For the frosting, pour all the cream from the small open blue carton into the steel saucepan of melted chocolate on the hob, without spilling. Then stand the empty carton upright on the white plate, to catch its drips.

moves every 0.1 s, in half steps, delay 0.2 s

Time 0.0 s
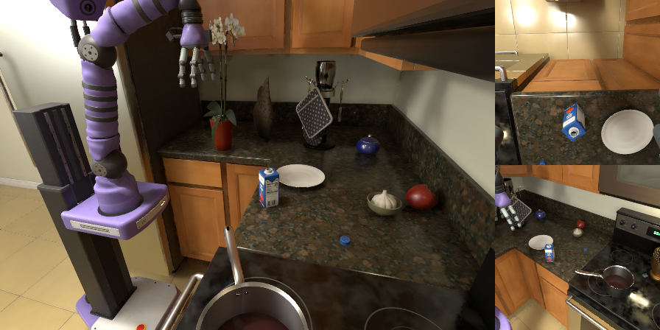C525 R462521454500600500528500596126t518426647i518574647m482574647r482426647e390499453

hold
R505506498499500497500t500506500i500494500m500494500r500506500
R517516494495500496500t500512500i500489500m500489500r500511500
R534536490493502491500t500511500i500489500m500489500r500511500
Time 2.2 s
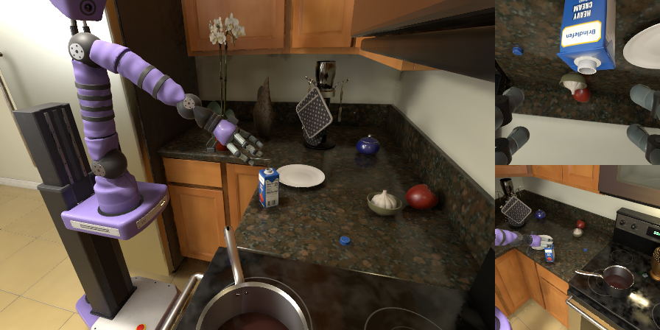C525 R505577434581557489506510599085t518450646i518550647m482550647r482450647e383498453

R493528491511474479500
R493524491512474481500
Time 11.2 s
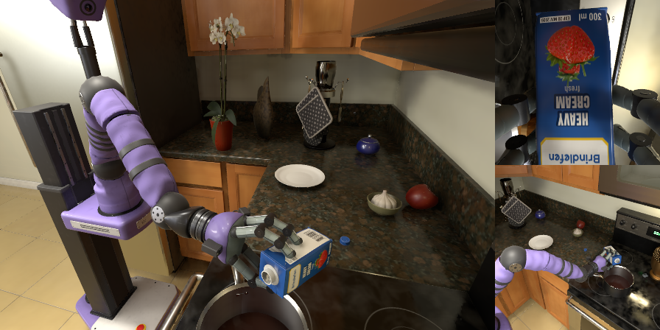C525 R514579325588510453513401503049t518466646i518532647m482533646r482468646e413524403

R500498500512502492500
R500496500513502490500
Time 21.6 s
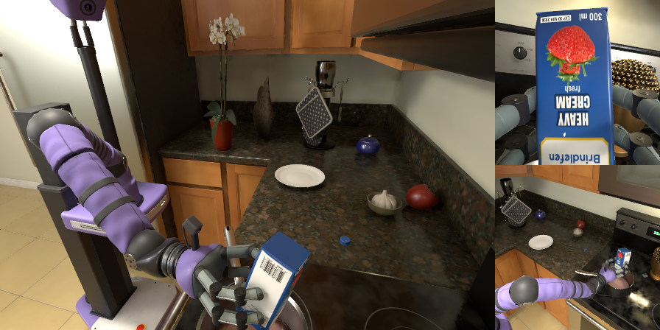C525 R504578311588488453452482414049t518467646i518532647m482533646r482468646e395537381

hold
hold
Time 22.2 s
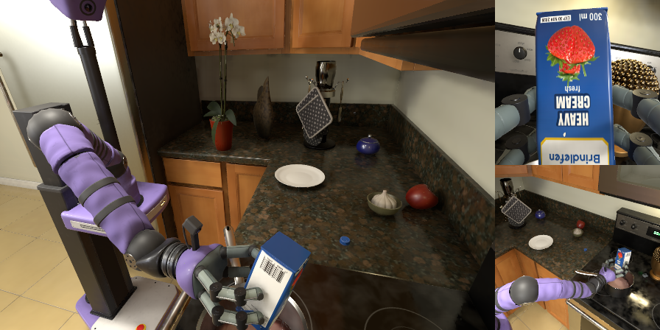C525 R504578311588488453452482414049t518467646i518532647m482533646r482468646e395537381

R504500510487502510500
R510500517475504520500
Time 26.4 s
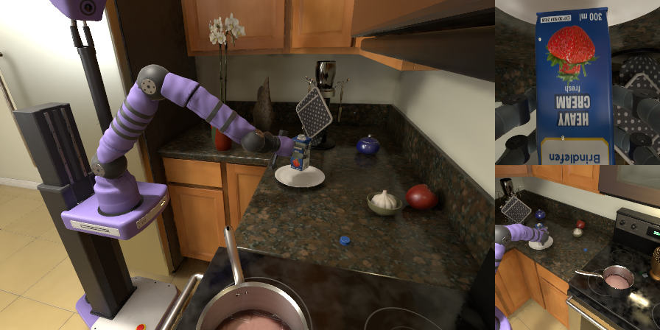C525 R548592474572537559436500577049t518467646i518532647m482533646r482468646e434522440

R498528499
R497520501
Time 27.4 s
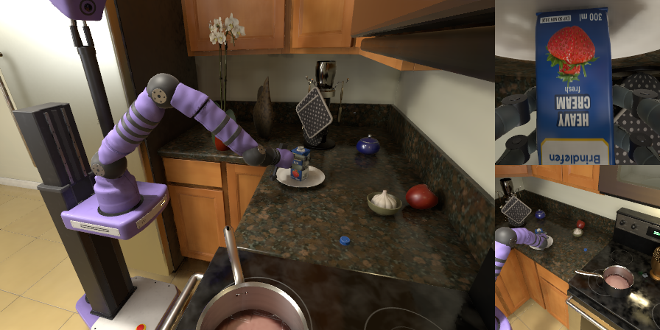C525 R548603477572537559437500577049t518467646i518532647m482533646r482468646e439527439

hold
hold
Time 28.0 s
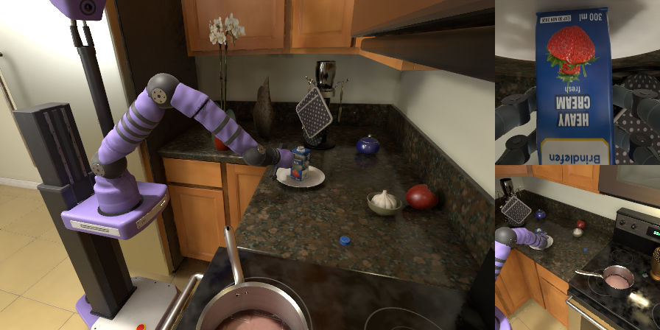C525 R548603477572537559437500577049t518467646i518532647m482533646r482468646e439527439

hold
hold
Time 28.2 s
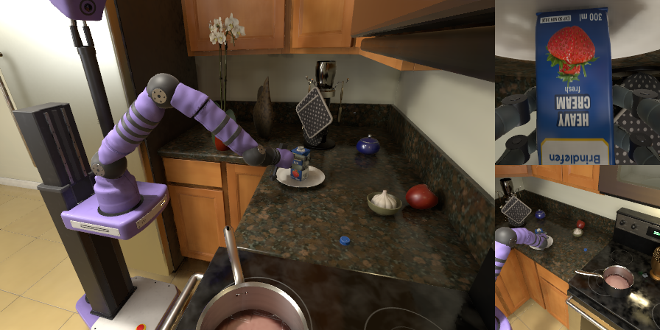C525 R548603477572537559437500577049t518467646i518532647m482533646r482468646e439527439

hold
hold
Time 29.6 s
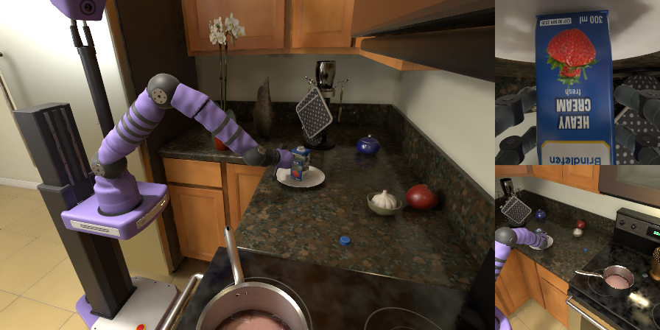C525 R548603476572537559437500577065t518459647i518540647m482540647r482461647e439527439

Rt500491500
hold
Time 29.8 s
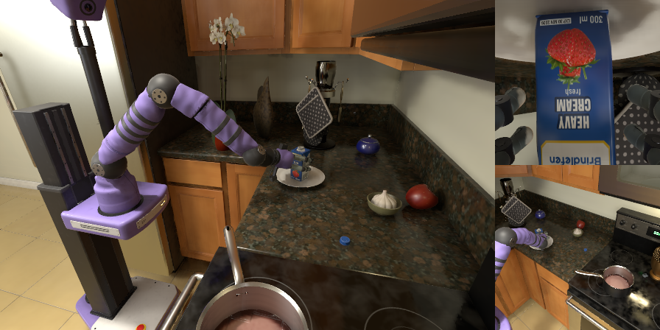C525 R548603476572537559437500577086t518448647i518551647m482551647r482450647e439527439

hold
hold
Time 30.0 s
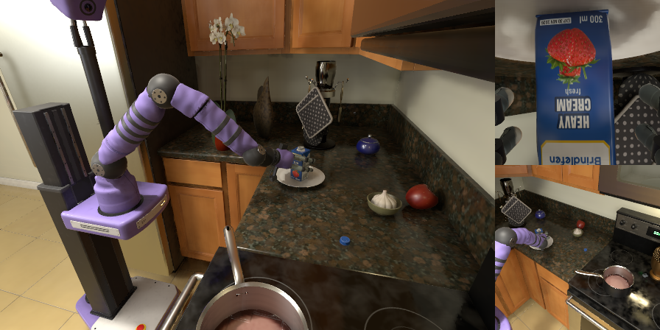C525 R548603476572537559437500577103t518440647i518559647m482559647r482441647e439527439

hold
R498498499
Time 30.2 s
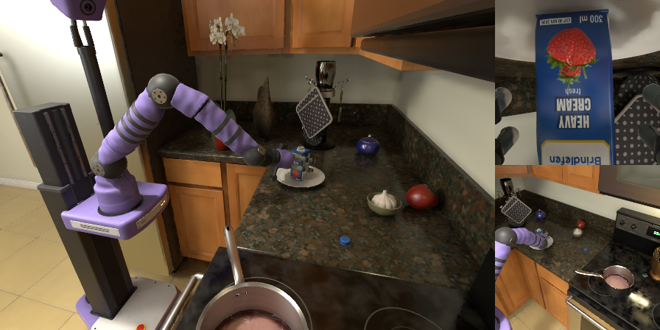C525 R548603477572537559437500577105t518439647i518561647m482561647r482440647e439527439

R490492492
R481482484
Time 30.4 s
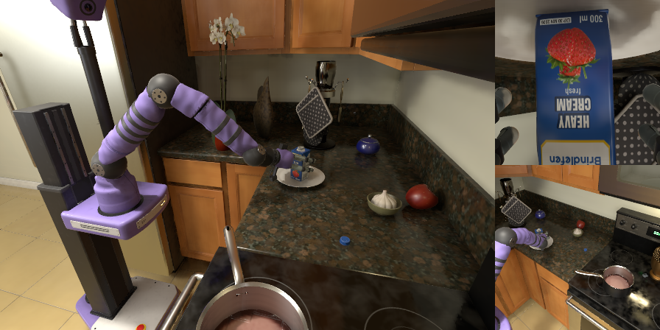C525 R548603477572537559437500577105t518439647i518561647m482561647r482440647e439527439

R469462475497500501500
R459442468497500503500
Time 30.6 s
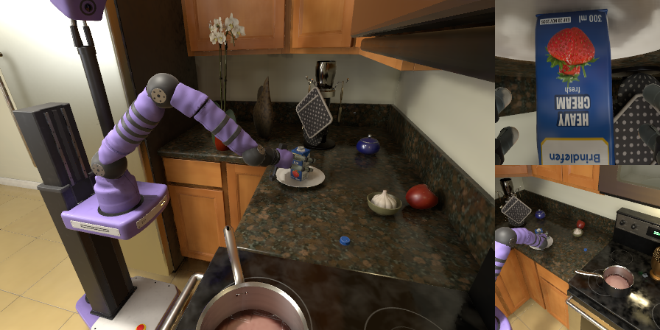C525 R548603476572537559437500577105t518439647i518561647m482561647r482440647e438526439

R459426468496500505500
R466420471496500505500
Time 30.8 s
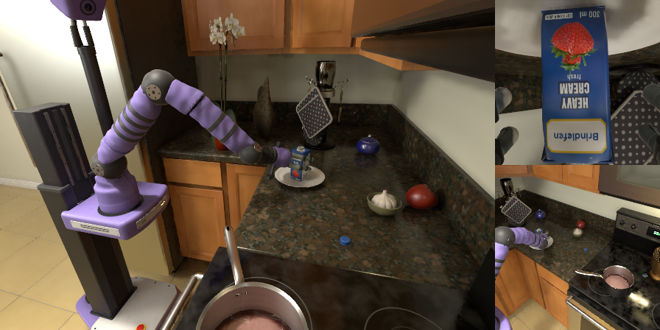C525 R545599473572538559437500577105t518439647i518561647m482561647r482440647e435523438

R472420478495498507500
R477422482495498507500
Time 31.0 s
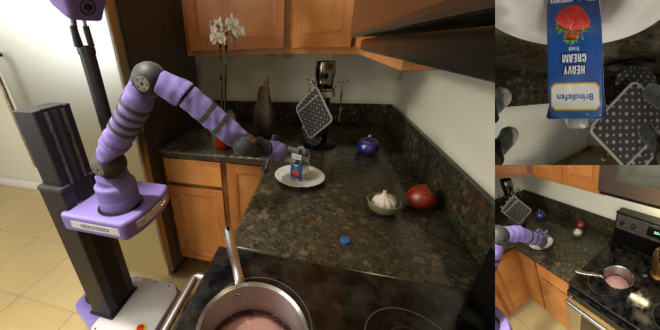C525 R540591469571540558437500578105t518439647i518561647m482561647r482440647e428517439

R485440490496500505500
R493462495
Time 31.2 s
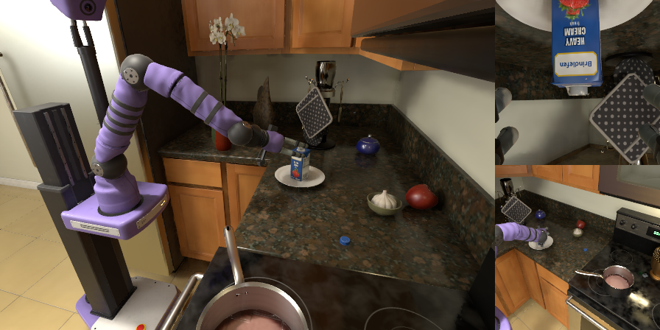C525 R537582467570542557437500577105t518439647i518561647m482561647r482440647e422513440

R498482499499500502500
hold
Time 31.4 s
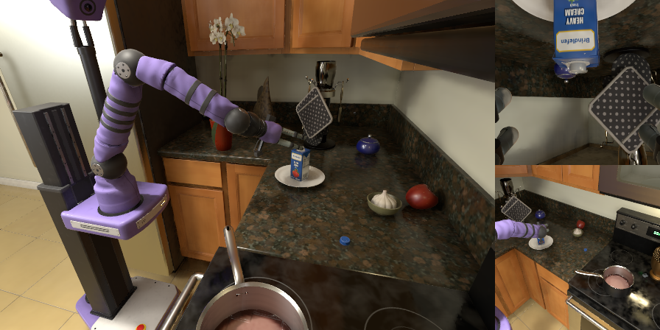C525 R535575465569545557437500577105t518439647i518561647m482561647r482440647e418510441

hold
hold
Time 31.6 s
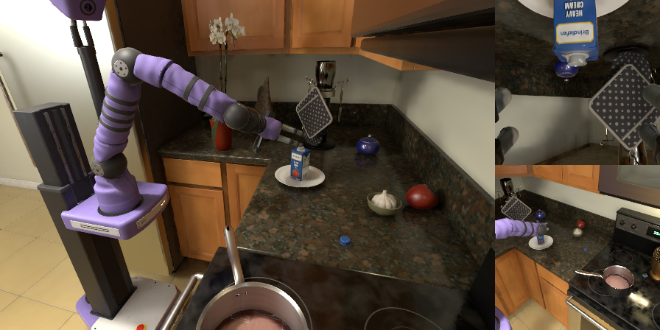C525 R534573465569545556437500578105t518439647i518561647m482561647r482440647e417509442

hold
hold
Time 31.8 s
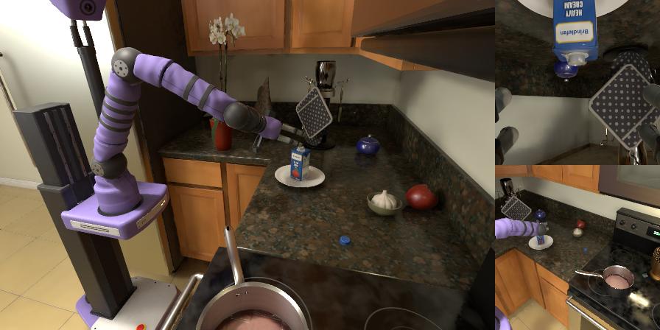C525 R534573465569546556437500577105t518439647i518561647m482561647r482440647e417509442

R501500498
hold
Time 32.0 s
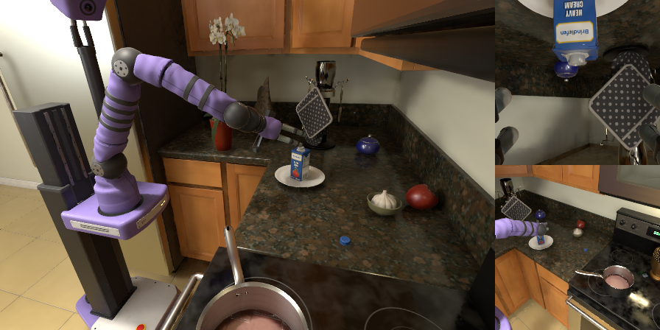C525 R534573465569546556437500577105t518439647i518561647m482561647r482440647e417509442

hold
hold
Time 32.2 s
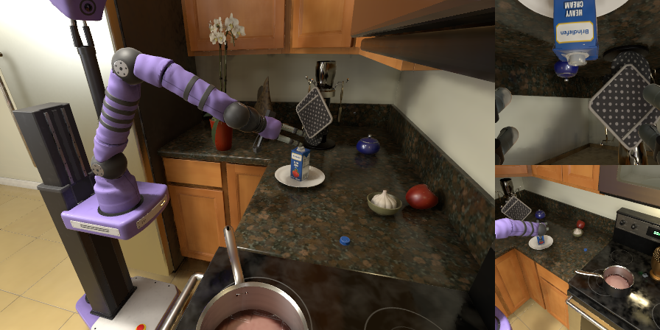C525 R534573465569545556437500577105t518439647i518561647m482561647r482440647e417509442

hold
hold
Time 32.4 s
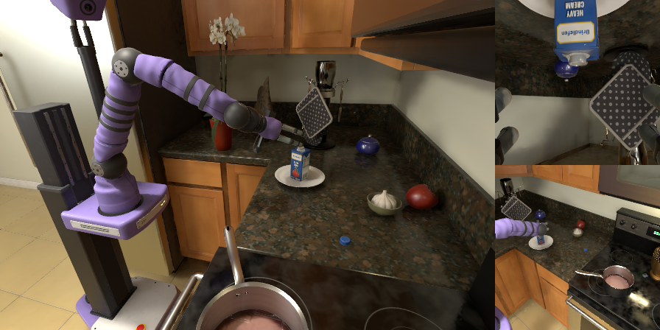C525 R535573465569545556437500577105t518439647i518561647m482561647r482440647e417509442

hold
hold
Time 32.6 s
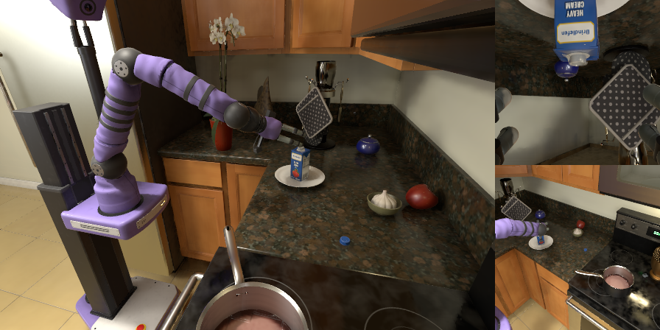C525 R535573465569545556437500577105t518439647i518561647m482561647r482440647e417509442

hold
hold
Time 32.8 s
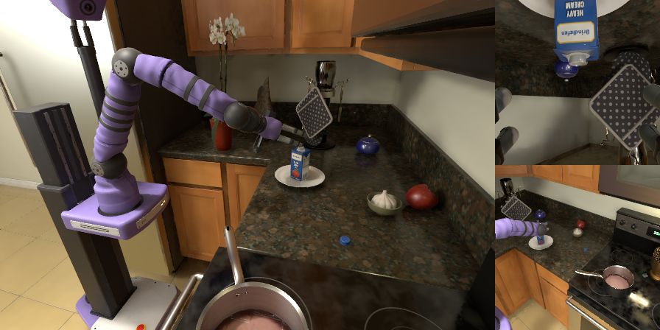C525 R535573465569545556437500577105t518439647i518561647m482561647r482440647e417509442

hold
hold
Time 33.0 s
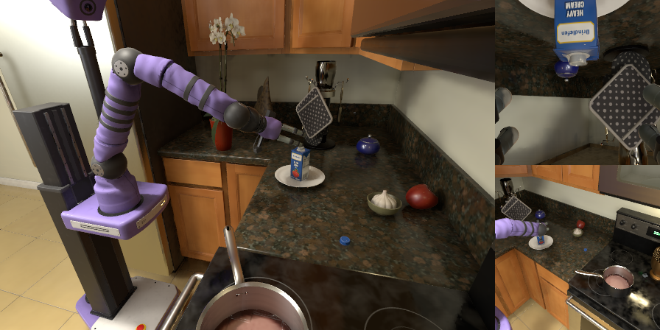C525 R535573465569545556437500577105t518439647i518561647m482561647r482440647e417509442

hold
hold
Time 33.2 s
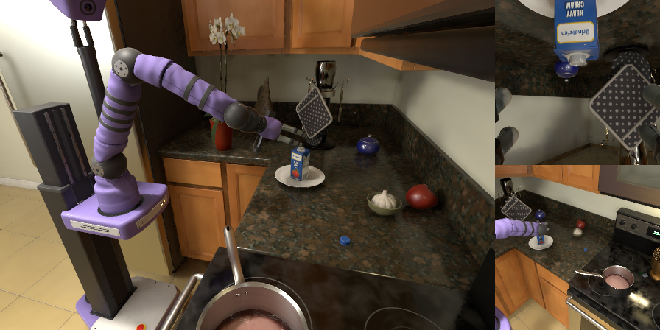C525 R535573465569545556437500577105t518439647i518561647m482561647r482440647e417509442

hold
hold
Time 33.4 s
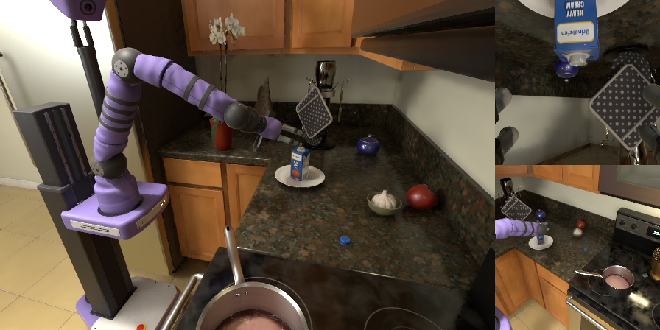C525 R535573465569545556437500577105t518439647i518561647m482561647r482440647e417509442

hold
hold
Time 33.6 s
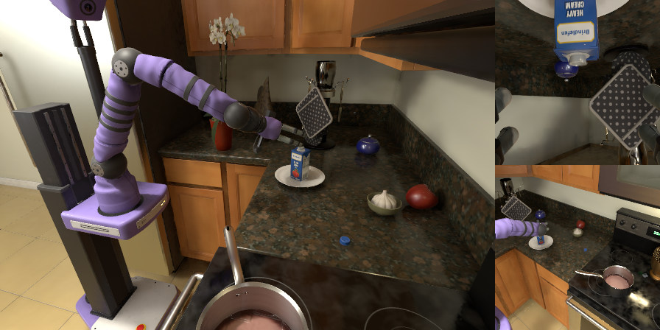C525 R535573465569545556437500577105t518439647i518561647m482561647r482440647e417509442

hold
hold
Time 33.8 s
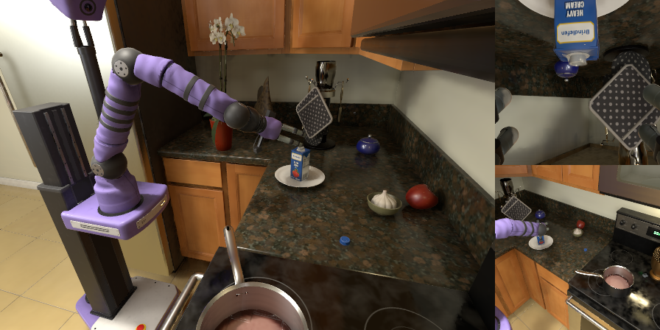C525 R535573465569545556437500577105t518439647i518561647m482561647r482440647e417509442

hold
hold
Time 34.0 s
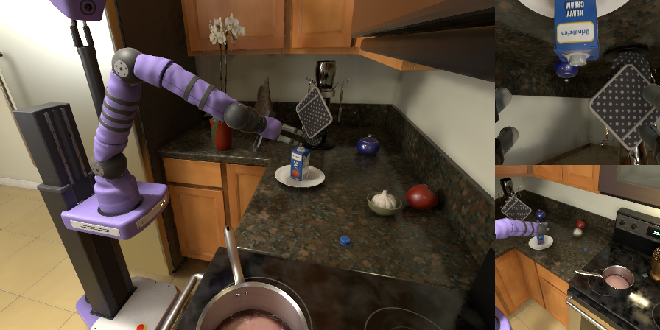C525 R535573465569545556437500577105t518439647i518561647m482561647r482440647e417509442

done
